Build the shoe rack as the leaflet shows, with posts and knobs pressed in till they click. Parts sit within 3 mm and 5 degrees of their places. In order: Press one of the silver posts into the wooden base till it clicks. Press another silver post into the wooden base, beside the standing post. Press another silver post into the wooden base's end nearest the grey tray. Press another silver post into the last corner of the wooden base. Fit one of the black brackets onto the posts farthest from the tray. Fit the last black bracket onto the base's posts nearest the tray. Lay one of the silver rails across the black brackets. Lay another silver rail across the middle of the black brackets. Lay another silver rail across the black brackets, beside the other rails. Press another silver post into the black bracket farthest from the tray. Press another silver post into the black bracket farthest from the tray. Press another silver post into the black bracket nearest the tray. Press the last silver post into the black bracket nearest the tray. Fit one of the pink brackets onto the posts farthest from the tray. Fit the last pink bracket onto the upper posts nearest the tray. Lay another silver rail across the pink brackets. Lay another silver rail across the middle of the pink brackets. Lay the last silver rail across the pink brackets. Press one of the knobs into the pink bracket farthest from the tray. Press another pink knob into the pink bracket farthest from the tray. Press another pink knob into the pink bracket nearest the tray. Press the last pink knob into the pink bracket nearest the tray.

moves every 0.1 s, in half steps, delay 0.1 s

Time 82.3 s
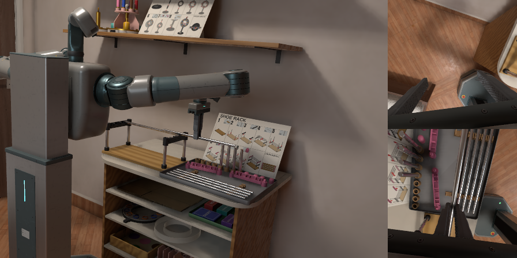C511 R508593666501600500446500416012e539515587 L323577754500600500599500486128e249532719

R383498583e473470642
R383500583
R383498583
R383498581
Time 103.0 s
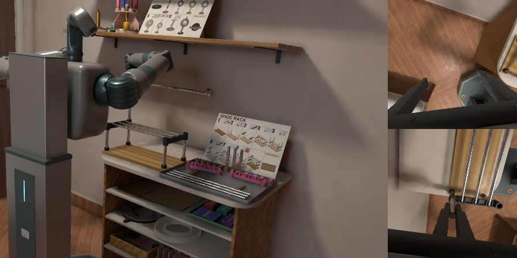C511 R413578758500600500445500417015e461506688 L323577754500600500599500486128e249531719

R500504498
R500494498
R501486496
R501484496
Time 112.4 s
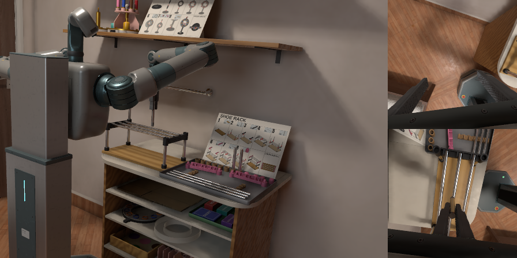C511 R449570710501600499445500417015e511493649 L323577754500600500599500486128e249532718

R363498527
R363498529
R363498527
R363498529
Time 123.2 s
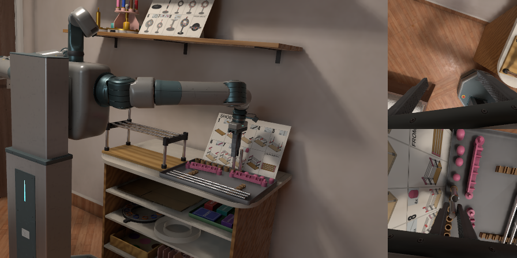C511 R561616681500600500445500417015e540528600 L323577754500600500599500486128e249531718

R500498498
R500492498
R498464498
R491432497
R469410493
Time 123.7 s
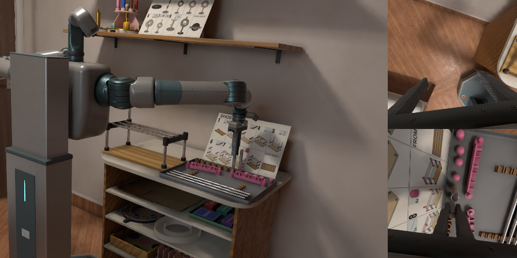C511 R561613681500600500445500416015e540528600 L323577754500600500599500486128e249531718

R439408487e498458476
R408416484e498460472
R388428483e496460476
R375438479
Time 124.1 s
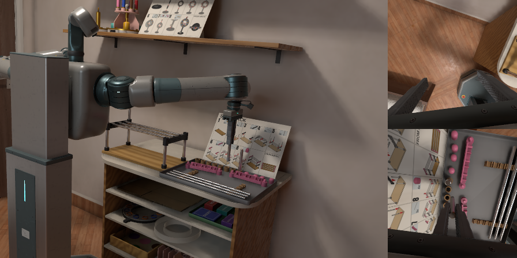C511 R551599679500600500445501417015e540521595 L323577754500600500599500486128e249531718

R371442479
R369444478
R369444480
R369444478
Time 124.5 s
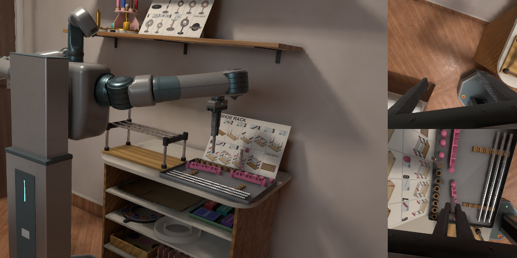C511 R530589676501600500445501417015e539516591 L323577754500600500599500486128e249532718

R369442478
R369442478e489458522
R369442480e486452530
R369444480e483448537
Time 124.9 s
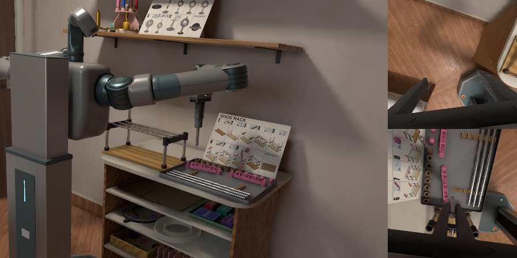C511 R509580673501600500445501417015e538511592 L323577754500600500599500486128e249532718

R369446480
R367454478
R371462479
R388476481
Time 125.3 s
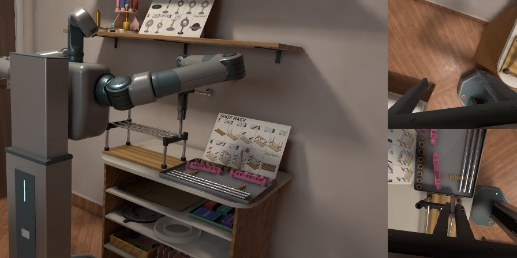C511 R487572670501600500445501417015e536502599 L323577754500600500599500486128e249532718

R413486485
R446496488
R473498494
hold
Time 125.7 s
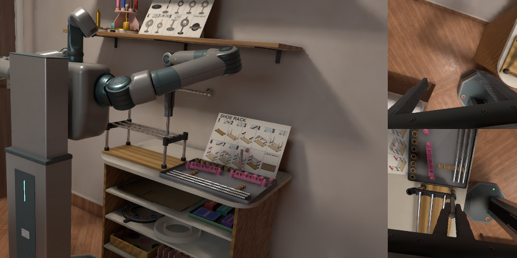C511 R474569668500600500445500417015e532497606 L323577754500600500599500486128e249532718

hold
hold
hold
R500516498e499500506
R500532498
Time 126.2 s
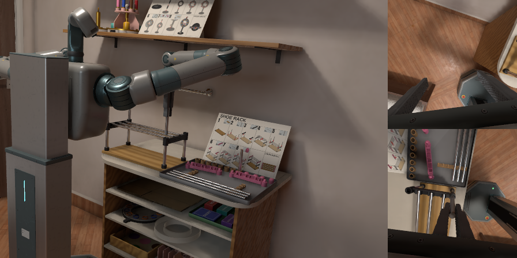C511 R473569668500600500445500417015e532497607 L323577754500600500599500486128e249532718

R500544498
R500548498
R502548498
R501546496
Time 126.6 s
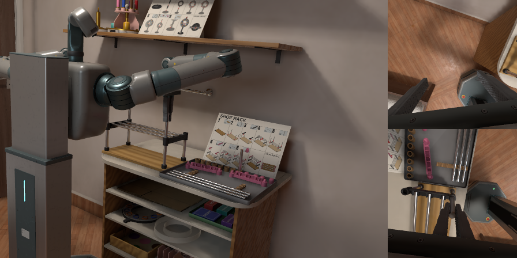C511 R473577668500600500445500416015e533499608 L323577754500600500599500486128e249532718

R499534496
R502532498
R504516497
R503498495
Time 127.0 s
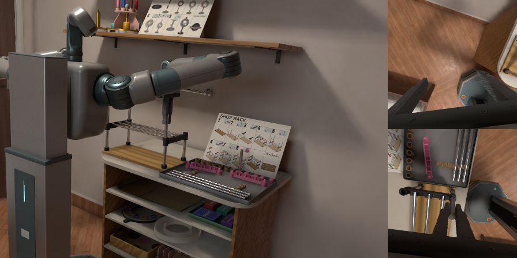C511 R473579668500600500445500416015e533501609 L323577754500600500599500486128e249531718

R503488495
R503480495
R501480496
hold
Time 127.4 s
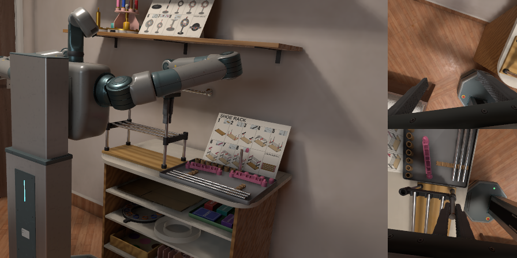C511 R473577668499600500445499416015e534501608 L323578755500600500599500486128e249532719

hold
hold
hold
R502508498
R502516498500502498521
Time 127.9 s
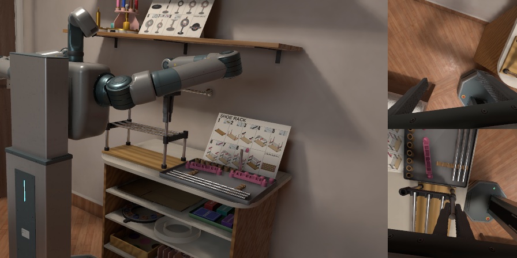C511 R473576668499600500445500416015e533500608 L323577754500600500599500486128e249532718

R501516496
R501510496
Re497496505
R500496498
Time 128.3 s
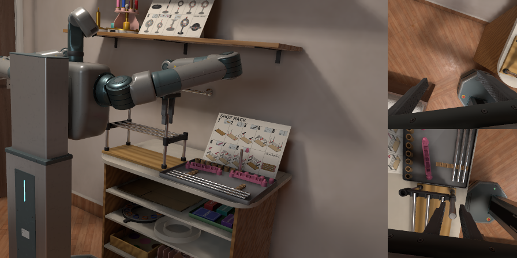C511 R473579668500600500444500417036e534501609 L323577754500600500599500486128e249532718

R500466498
R502436500
R510414500
R520416499e492466473
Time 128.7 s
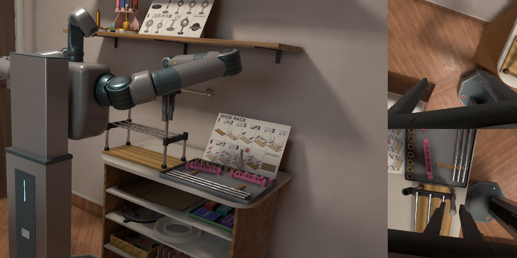C511 R473575668500600500444500417036e533498608 L323577754500600500599500486128e249532718

R534438499
R551468500500500500504
R577500502
R602522507
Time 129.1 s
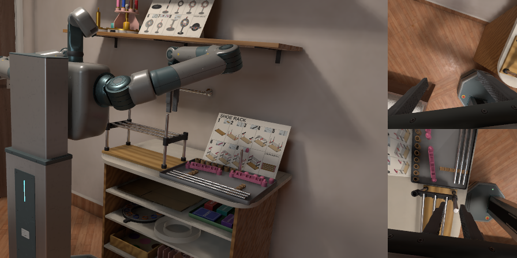C511 R479563669500600500444500417040e532495603 L323577754500600500599500486128e249532718

R618540506
R625550507e521552454
R627554507
R627556507
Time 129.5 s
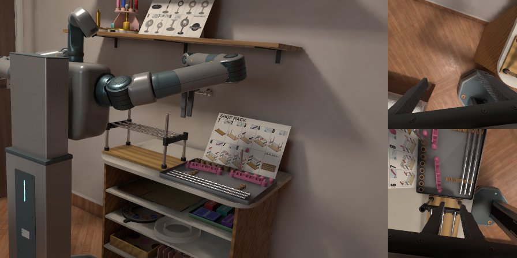C511 R498570670499600500444499417040e536503595 L323577754500600500599500486128e249532718

R627556507
R628558507
R629558509e508536487
R629558509e507532491
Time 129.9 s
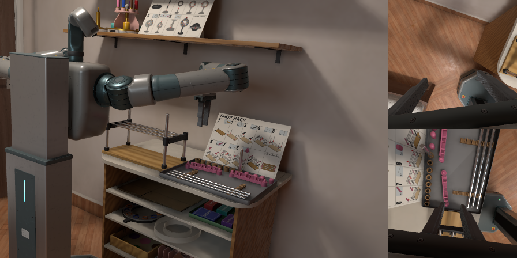C511 R519579672499600500444499417040e539511589 L323577754500600500599500486128e249532718

R627556509e506528497
R627556509e505528507
R627556509e504528516
R627556509e504526524
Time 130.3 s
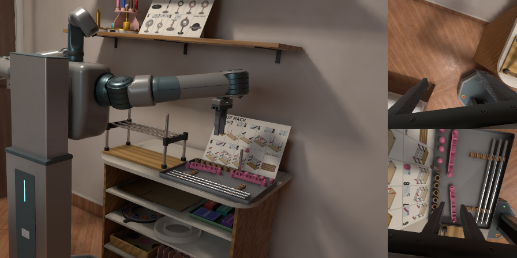C511 R540589673499600499444499417040e540516588 L323577754500600500599500486128e249531718

R625556509e503526530
R619552510e502524538
R601546509
R578534506
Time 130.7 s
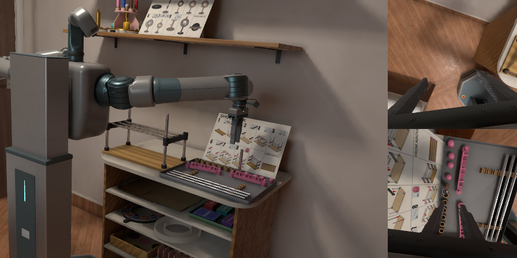C511 R561598675499600499444499417040e540521592 L323577754500600500599500486128e249531718

R547520505
hold
hold
hold
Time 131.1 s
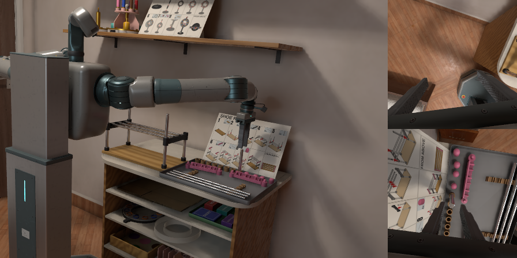C511 R569602675499600500444499417040e540523596 L323577754500600500599500486128e249531718

hold
R500516498
R500536498
R500556498
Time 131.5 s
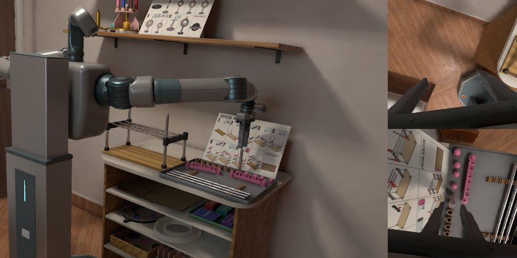C511 R569603676500600500444500417040e540523596 L323577754500600500599500486128e249531718

R498564498
R498558500
R500546498
R500526498
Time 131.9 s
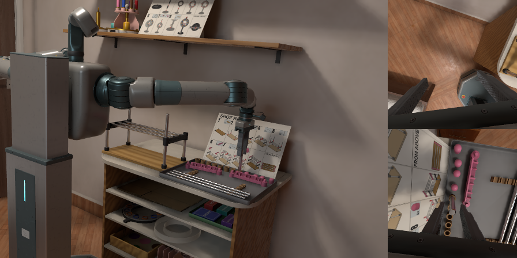C511 R569613676500600500444500417040e540527597 L323577754500600500599500486128e249531718

R500512498
hold
hold
R498498498500498500460
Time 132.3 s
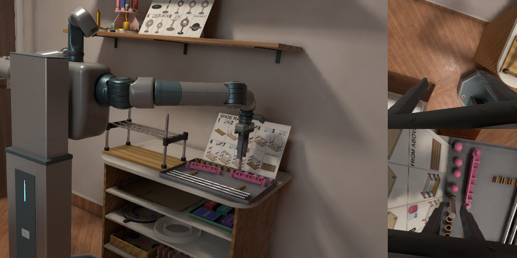C511 R569616676500600500444500417040e541529597 L323577754500600500599500486128e249531718

hold
hold
hold
R500492498
R498464498
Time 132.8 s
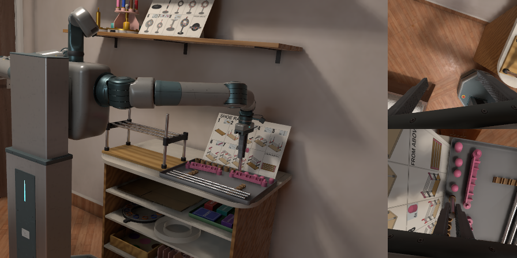C511 R569616676500600500445500416015e541529597 L323577754500600500599500486128e249531718

R492432501
R469410511e496456499
R443402521
R414412531
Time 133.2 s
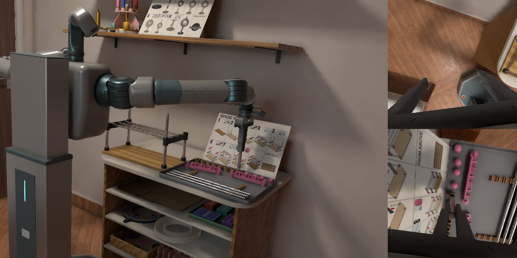C511 R566606677500600500445500416015e540526596 L323577754500600500599500486128e249531718

R395422538
R383432542
R379436543
R379438543
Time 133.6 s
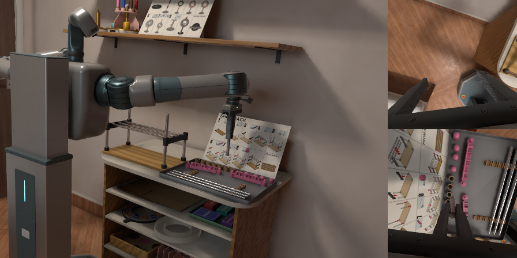C511 R549593683501600500445500416015e539518598 L323577754500600500599500486128e249532718

R379436543e485458547
R379438543e482456553
R379436543e479454558
R379438543e475456564
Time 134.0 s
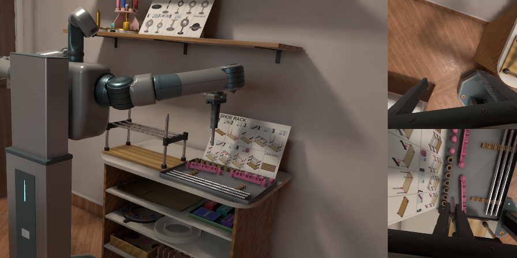C511 R530583691501600500445500416015e537512605 L323577754500600500599500486128e249532718

R379438543
R379442543
R383450542
R398464536
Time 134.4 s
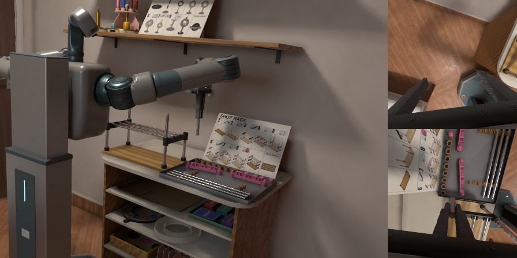C511 R510573699501600500445500416015e533505615 L323577754500600500599500486128e249532718

R421478526
R452488515
hold
hold
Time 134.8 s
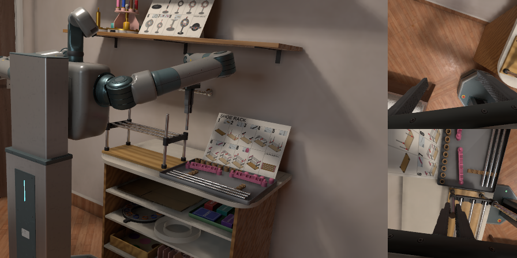C511 R497569703500600500445500416015e529501624 L323578754500600500599500486128e249532718

hold
hold
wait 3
R501500496
R503500495
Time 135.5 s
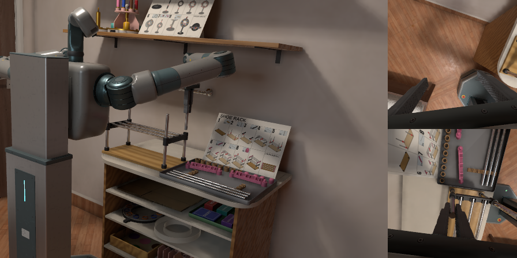C511 R497569704500600500445500416015e529501624 L323577754500600500599500486128e249532718

hold
R501498496
hold
hold
R501514496e500502502
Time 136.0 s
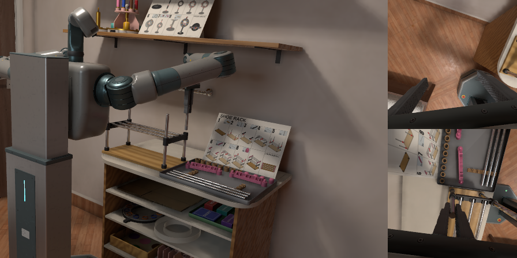C511 R497570703500600500445500416015e529501624 L323577754500600500599500486128e249532718

R501530496
R501544496
R502548498
R502550498
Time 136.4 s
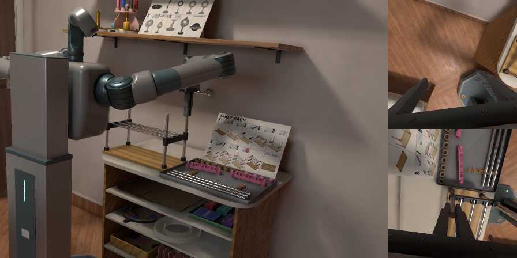C511 R497574703500600500445500416015e529502624 L323577754500600500599500486128e249531718

R500548498
R499536496
R501532496
R503520495
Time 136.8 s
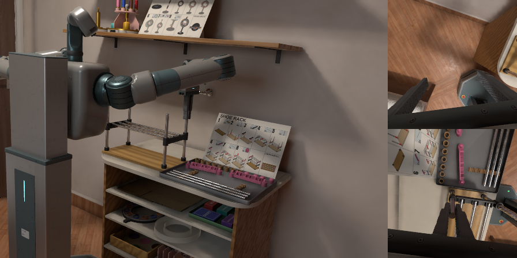C511 R497578703500600500445500416015e530504625 L322577754500600500599500486128e249531718

R503504495
R503494495
R503486495
R501484496
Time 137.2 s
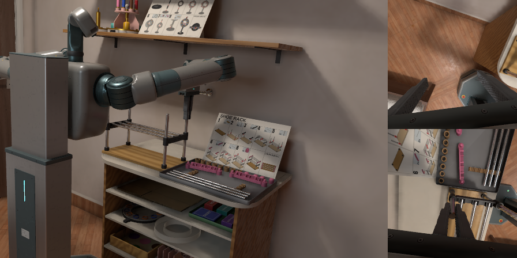C511 R497578703499600500445500416015e530505625 L323578754500600500599500486128e249532719

hold
hold
hold
hold
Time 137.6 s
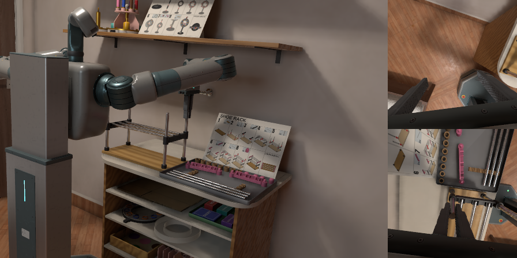C511 R497576703500600500445500416015e530504624 L323577754500600500599500486128e249532718

hold
R501506496
R501512496500500498521
R503514495
